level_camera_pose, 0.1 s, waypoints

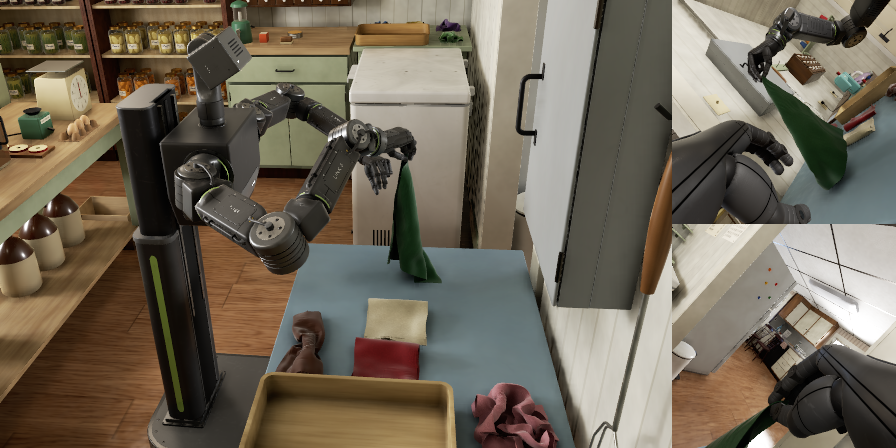R 147 587 1422, 44 84 33, 67 -55 51, 0, tips 13 38 103, 19 45 105, 4 44 104, -8 36 47, -19 35 43. L 99 778 1665, 21 74 -63, -24 67 70, 38, tips 12 -14 104, 20 -65 105, 5 -65 105, -9 -34 55, -18 -33 50. Base. Camera 1675, -1 47 88, 100 3 0
R537647605544584533567445551000t500500500i500500500m500500500r500500500l500500500 L525695666521574437476567570038t500500500i500500500m500500500r500500500l500500500 B500500500

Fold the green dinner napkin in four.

R531653615543584533566446552000t501504498i500497499m501498499l501500500 L523694668522572435477569568039t500501500i500499500m500499500r500500499l501500499 B501500500
